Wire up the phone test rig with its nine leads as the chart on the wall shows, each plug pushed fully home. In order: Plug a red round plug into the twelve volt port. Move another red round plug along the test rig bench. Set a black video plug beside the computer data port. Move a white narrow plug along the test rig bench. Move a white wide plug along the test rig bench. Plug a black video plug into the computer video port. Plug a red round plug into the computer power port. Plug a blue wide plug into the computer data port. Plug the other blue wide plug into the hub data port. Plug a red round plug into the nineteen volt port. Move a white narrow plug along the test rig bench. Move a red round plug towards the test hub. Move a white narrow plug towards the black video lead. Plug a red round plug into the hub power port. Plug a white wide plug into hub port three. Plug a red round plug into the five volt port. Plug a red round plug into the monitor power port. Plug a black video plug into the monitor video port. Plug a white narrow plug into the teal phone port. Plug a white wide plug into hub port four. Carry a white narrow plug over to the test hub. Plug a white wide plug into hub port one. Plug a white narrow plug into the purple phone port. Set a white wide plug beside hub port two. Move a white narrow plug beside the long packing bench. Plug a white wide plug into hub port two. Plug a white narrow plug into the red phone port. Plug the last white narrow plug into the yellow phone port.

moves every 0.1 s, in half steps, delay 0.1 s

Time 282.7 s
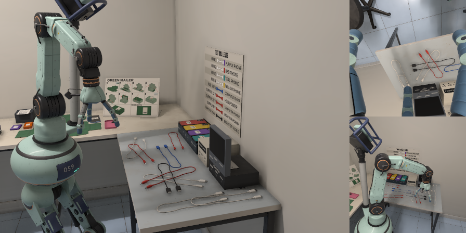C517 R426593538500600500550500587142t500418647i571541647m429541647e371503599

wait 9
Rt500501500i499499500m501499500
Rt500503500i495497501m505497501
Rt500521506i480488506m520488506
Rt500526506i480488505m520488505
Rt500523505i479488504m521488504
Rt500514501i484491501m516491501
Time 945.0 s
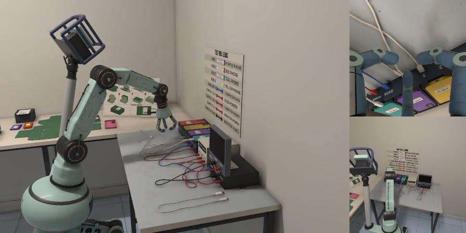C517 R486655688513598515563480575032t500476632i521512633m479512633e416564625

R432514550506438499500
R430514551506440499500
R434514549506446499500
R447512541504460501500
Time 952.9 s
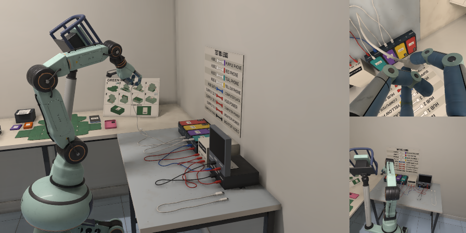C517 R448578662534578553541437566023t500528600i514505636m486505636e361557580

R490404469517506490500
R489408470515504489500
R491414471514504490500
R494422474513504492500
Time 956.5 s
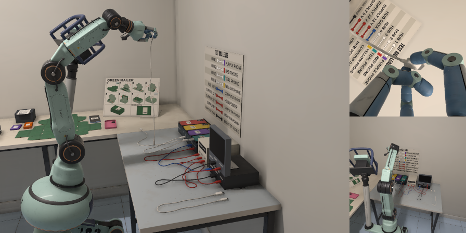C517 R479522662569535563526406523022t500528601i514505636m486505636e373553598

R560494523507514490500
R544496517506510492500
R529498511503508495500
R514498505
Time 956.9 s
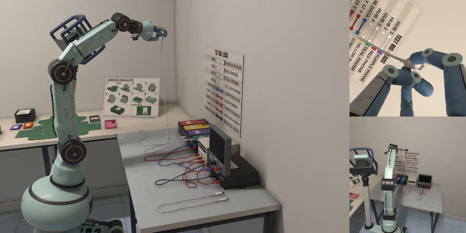C517 R490520666577529558523404517023t500528600i514505636m486505636e379552599

R506500502501502498500
R500500500
hold
hold
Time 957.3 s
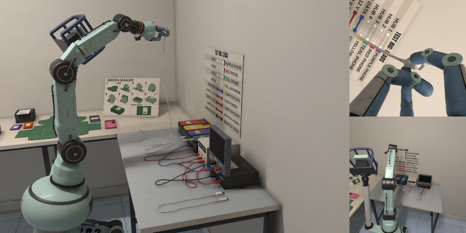C517 R492520666578527557522404516022t500528601i514505636m486505636e380552599

hold
hold
hold
hold
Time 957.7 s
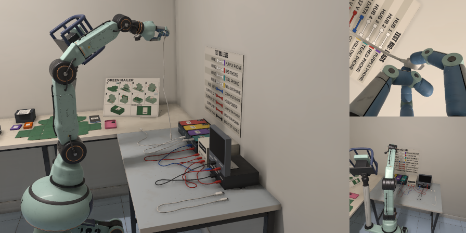C517 R492520666578527557522404516022t500528600i514505636m486505636e379552598

hold
hold
hold
hold
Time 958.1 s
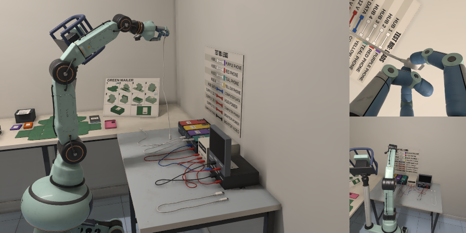C517 R492520666578527557522404516023t500528600i514505636m486505636e379552598

hold
hold
hold
hold
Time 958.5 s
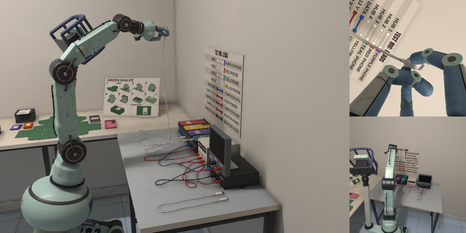C517 R492520666578527557522404516022t500528601i514505636m486505636e379552598

hold
hold
hold
hold
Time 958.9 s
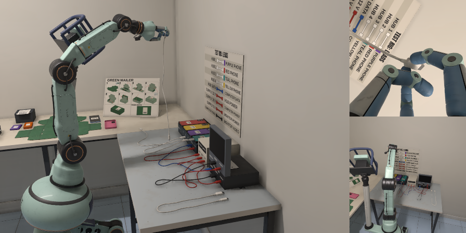C517 R492520666578527557522404516023t500528600i514505636m486505636e379552598

hold
hold
hold
hold
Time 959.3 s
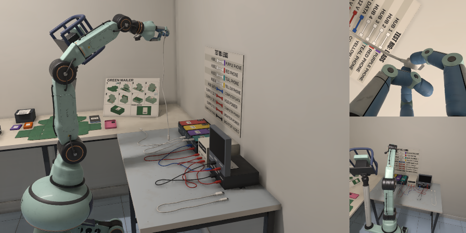C517 R492520666578527557522404516022t500528601i514505636m486505636e379552598

hold
hold
hold
hold
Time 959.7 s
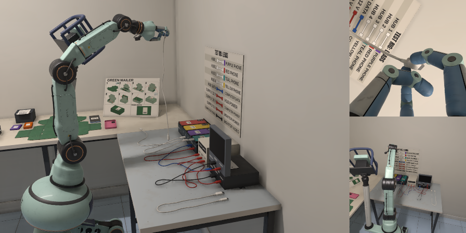C517 R492520666578527557522404516022t500528600i514505636m486505636e379552598

hold
hold
hold
hold
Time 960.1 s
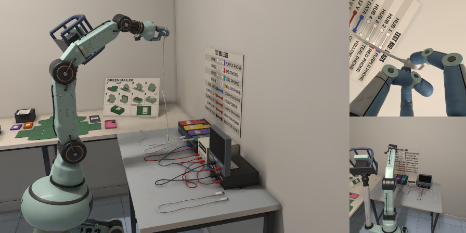C517 R492520666578527557522404516023t500528600i514505636m486505636e379552598

hold
hold
hold
hold
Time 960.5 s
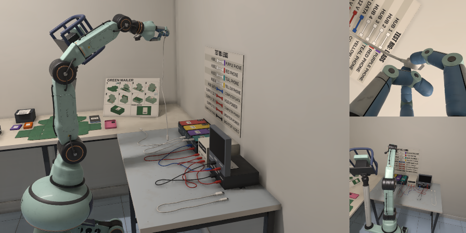C517 R492520666578527557522404516022t500528601i514505636m486505636e379552598

hold
hold
hold
hold
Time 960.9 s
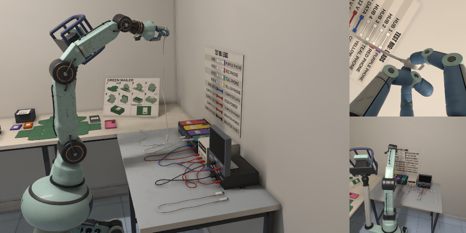C517 R492520666578527557522404516023t500528600i514505636m486505636e379552598

hold
hold
hold
R503516502499500502500
R505534503498500503500
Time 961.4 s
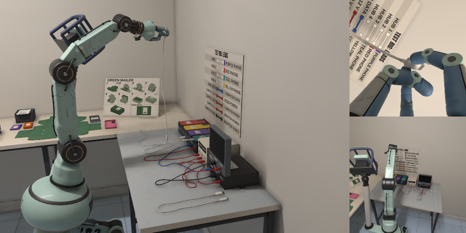C517 R492522666578528557523404516022t500528600i514505636m486505636e379552598

R499556502495500507500
R490574497493500510500
R474576491490500515500
R462574488488498516500
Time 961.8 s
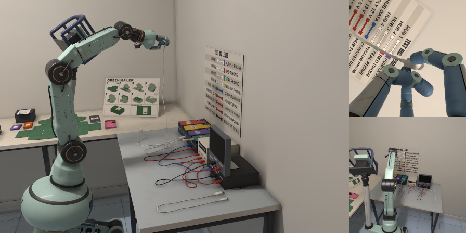C517 R490536666575536555529407521023t500528600i514505636m486505636e374553595

R453568486486496517500
R449566486484496518500
R449564486485496521500
R447564485485494521500
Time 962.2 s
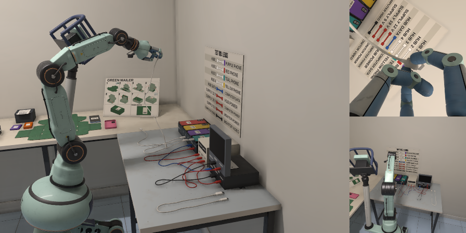C517 R479551663568551552540414531022t500528600i514505636m486505636e367554590

R447562485483494520500
R446562486483494520500
R446564486483494520500
R446564486484494518500
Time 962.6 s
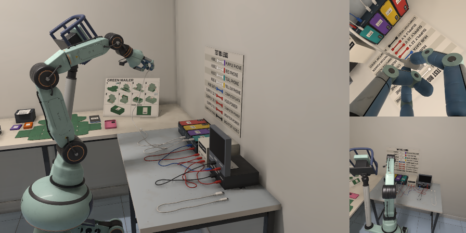C517 R467566659558566548550424542022t500528600i514505636m486505636e363555584

R448566490484494518500
R451568500484494518500
R458570517486494517500
R467570533487492515500
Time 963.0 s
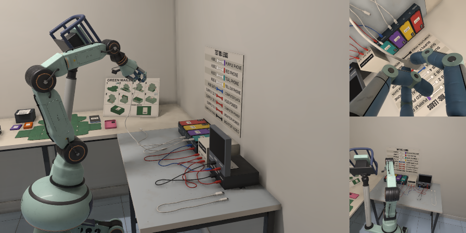C517 R456581659547577543557436552023t500528600i514505636m486505636e364557578

R478570545488492514500
R488568551488492514500
R503568551489496512500
R516566550490502510500
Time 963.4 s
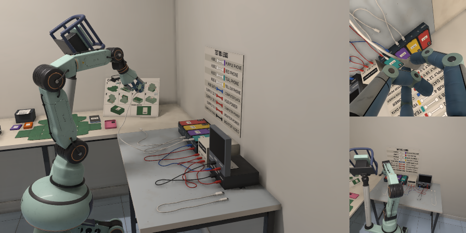C517 R454596669538585538560447560022t500528601i514505636m486505636e375555581

R527564549493508507500
R536562545494512508500
R541562546494512508500
R542562547493512507500
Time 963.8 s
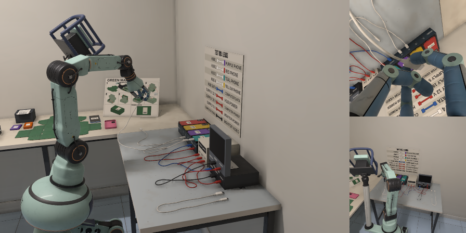C517 R461610680535589530567454558023t500528600i514505636m486505636e385553593

R541562546494512505500
R540562543495512507500
R543562540495512507500
R545562537495512507500
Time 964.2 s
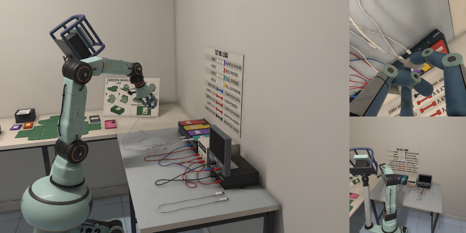C517 R470624689532592523575461554022t500528600i514505636m486505636e397555608

R547564531495516507500
R550568526495520507500
R551566522498520506500
R552566520498520506500
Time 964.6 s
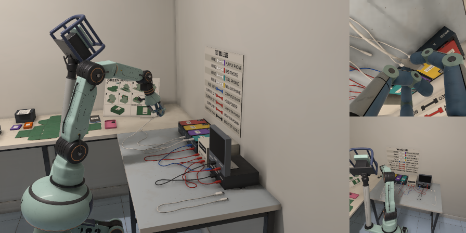C517 R481638695529594515583467544022t500528600i514505636m486505636e408559621

R553566518495522507500
R553568518495522507500
R552566517498520506500
R548562515498518506500
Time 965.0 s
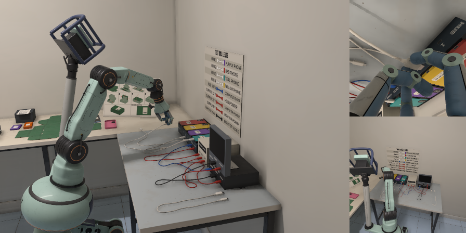C517 R492653699525596508591473531023t500528600i514505636m486505636e420568633

R537546514499514504500
R525532510500510503500
R510514503
R503504500
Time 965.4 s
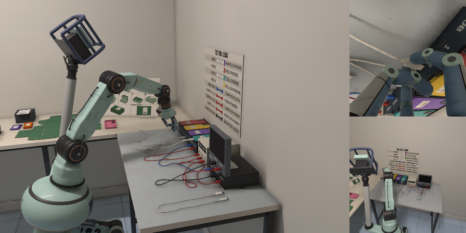C517 R498660700523597506594476524022t500528601i514505636m486505636e425574638

hold
hold
hold
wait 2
R497504510
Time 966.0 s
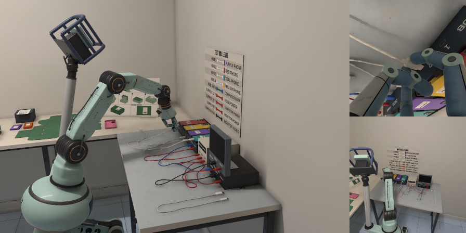C517 R498660700523597506594476524023t500528600i514505636m486505636e425573638

R497508522498500499500
R496516534497498498500
R496520544496496499500
R498524548497496500500
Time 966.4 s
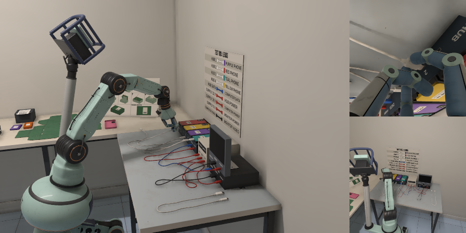C517 R497663707524597504593476526022t500528601i514505636m486505636e427577643

R501528540498496499500
R505524523
R509518511
R508510503500500500500
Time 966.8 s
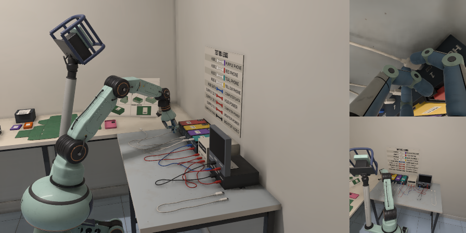C517 R498668713524597504593476528023t500528600i514505636m486505636e429582648

hold
hold
R507498500502498497500t500500502
R517500500503498495500
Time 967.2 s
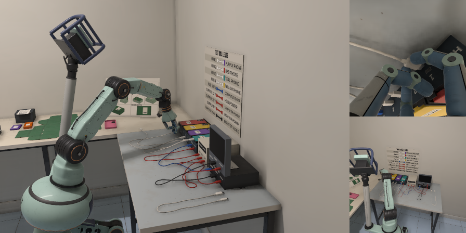C517 R499668713525597505593475528022t500528601i514505636m486505636e429582648

R517500500
R513500502t500500499
R510500503t500500498
R509500501501500498500
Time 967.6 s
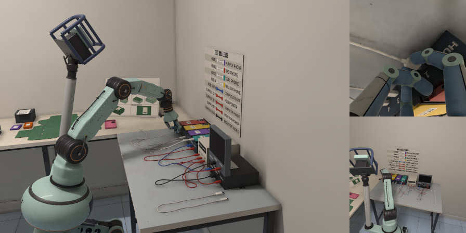C517 R502669714526596505592474528023t500528601i514505636m486505636e431584649

R509500501503500490500
R506500502506500482500
R504500501506500477500
R503500500505500479500
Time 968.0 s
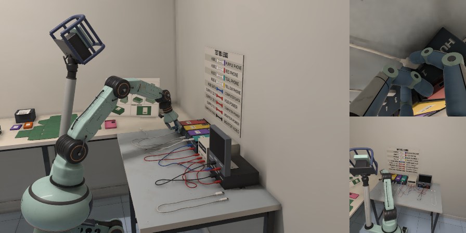C517 R504669714537593508589462527022t500528600i515503636m487503636e428581647

R502498501504500488500
R502500501
hold
hold
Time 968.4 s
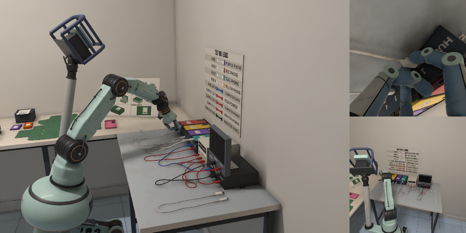C517 R504668714542590510586457527022t500528600i515503636m486503636e427579646

Rt500500499i490499501m511499499
Ri488498498m512498497
hold
Rt500500501m512499495
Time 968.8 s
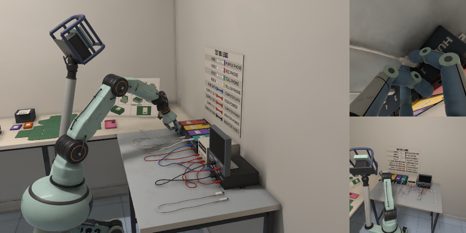C517 R504668714542590510586457527021t500528599i514501639m487501638e427579646

Rt500500502i488500495
hold
Rt500500502
hold
